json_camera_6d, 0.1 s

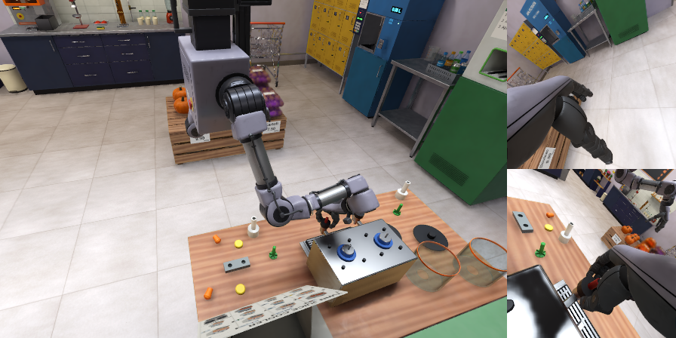R 300 221 1056, -3 77 64, -70 -47 54, 35, tips 14 21 125, 23 71 126, 5 71 126, -11 40 66, -27 37 59. L 50 -268 1487, -3 77 64, -65 48 -60, 96, tips 15 12 123, 26 -105 124, 5 -106 125, -16 -106 122, -40 -102 103. Base. Camera 1038, 3 -77 -64
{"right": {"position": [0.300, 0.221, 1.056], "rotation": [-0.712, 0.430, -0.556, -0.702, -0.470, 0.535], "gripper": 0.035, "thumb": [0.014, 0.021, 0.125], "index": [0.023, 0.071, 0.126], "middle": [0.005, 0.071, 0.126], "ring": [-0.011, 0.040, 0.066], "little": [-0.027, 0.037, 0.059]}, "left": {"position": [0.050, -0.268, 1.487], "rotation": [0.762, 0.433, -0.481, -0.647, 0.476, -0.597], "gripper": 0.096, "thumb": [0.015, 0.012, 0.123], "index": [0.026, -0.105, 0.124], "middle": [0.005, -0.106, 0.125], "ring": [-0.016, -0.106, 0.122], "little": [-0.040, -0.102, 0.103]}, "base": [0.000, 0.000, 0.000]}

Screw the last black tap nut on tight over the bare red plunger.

{"right": {"position": [0.300, 0.221, 1.056], "rotation": [-0.926, 0.216, -0.310, -0.376, -0.600, 0.706], "gripper": 0.020, "thumb": [0.015, 0.025, 0.124], "index": [0.023, 0.069, 0.125], "middle": [0.005, 0.069, 0.125], "ring": [-0.012, 0.040, 0.066], "little": [-0.027, 0.038, 0.059]}, "left": {"position": [0.050, -0.268, 1.487], "rotation": [0.762, 0.433, -0.481, -0.646, 0.476, -0.597], "gripper": 0.096, "thumb": [0.015, 0.012, 0.123], "index": [0.026, -0.105, 0.124], "middle": [0.005, -0.106, 0.125], "ring": [-0.016, -0.106, 0.122], "little": [-0.040, -0.102, 0.103]}, "base": [0.000, 0.000, 0.000]}
